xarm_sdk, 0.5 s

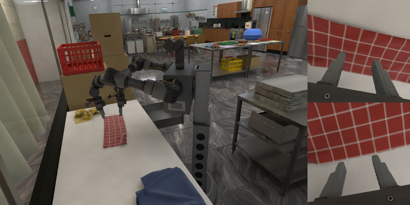R 507 92 937, 9 5 -99, 49 -87 0, 46. L 623 157 936, -15 -8 -99, 49 -87 0, 47. Base. Camera -148 1330 1604, 27 -88 -40, -96 -27 -5
right.set_servo_cartesian([506.7, 92.3, 936.5, 180.0, -6.1, 29.2])
right.set_gripper_position(358)
left.set_servo_cartesian([623.1, 156.8, 936.4, 179.9, 9.7, 29.3])
left.set_gripper_position(361)
base.move(0.0, 0.0, 0.0)

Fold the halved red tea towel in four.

right.set_servo_cartesian([505.5, 90.5, 871.2, 180.0, -6.1, 29.2])
left.set_servo_cartesian([622.3, 154.8, 871.1, 179.9, 9.7, 29.3])
